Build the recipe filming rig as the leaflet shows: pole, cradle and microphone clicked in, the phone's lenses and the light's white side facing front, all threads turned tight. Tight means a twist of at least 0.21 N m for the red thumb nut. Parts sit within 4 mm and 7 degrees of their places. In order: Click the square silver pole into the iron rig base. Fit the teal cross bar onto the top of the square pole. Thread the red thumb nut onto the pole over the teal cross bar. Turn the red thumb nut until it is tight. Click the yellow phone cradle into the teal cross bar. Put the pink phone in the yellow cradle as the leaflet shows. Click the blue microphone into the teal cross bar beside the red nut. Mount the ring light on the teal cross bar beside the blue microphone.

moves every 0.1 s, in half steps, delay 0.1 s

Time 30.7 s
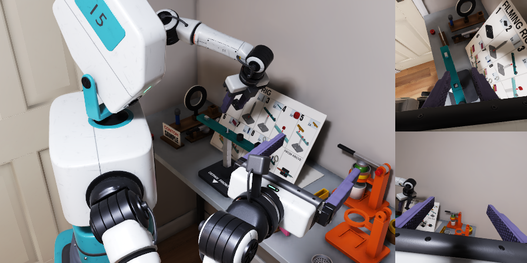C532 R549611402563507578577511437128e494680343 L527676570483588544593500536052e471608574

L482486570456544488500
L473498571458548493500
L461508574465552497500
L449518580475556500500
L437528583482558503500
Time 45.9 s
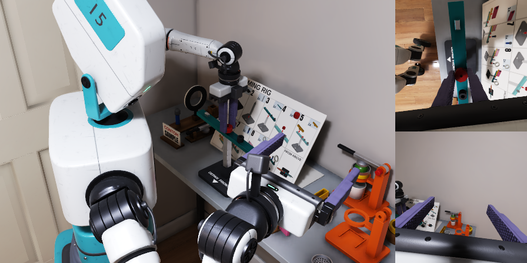C532 R549611402563507577577511437128e494680343 L524694559499600501574500567030e456624590

L502500501500556500500
L502500501500580500500
L502500501500596500500
L500500500500604500500e499506502
L500500500499606502500
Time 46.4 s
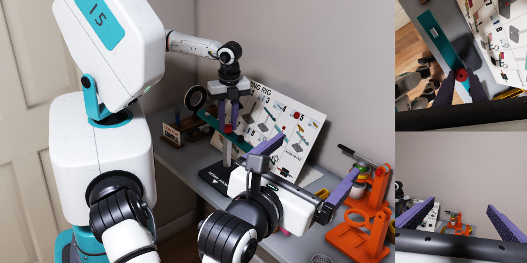C532 R549611402563507577577511437128e494680343 L524694559500600501600500508030e456626591

L500500500499604502500
L500500500499604502500e502504501
L500500500501604503500
L500500500501606503500
L500500500500606500500
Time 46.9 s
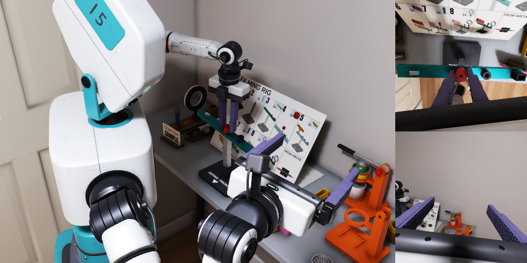C532 R549611402563507577577511437128e494680343 L524694559500600501562501421030e457628591

L499500502500604500500e500502500
L499500502502604501500
L499500502502604501500
L499500502501604503500
L499500502501606503500
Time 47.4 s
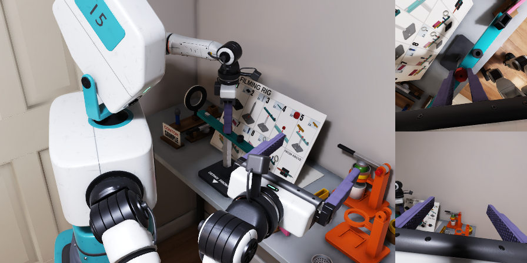C532 R549611402563507577577511437128e494680343 L524694559500600500478500402030e457629591

L499500502502606501500e500502500
L499500502500604500500
L499500502499604502500
L499500502501606503500
L499500502502606501500e502504501
